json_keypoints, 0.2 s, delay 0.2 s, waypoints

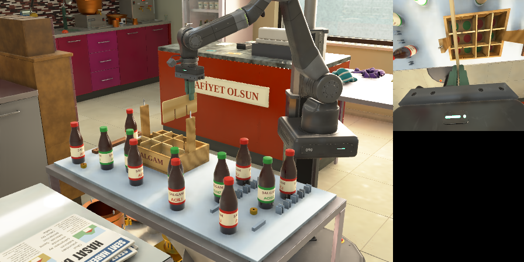R 110 -531 285, 0 0 -100, -70 -71 0, 4. Base. Camera 1703 -574 724, -94 4 -34, 5 100 -2
{"arm": {"points": [109.3, -531.4, 405.4, 117.9, -522.6, 285.5, 101.2, -539.4, 285.4]}, "base": [0.0, 0.0, 0.000]}

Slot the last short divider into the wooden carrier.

{"arm": {"points": [89.5, -540.5, 320.4, 96.3, -533.2, 200.4, 81.8, -547.0, 200.4]}, "base": [0.1, 0.0, 0.001]}
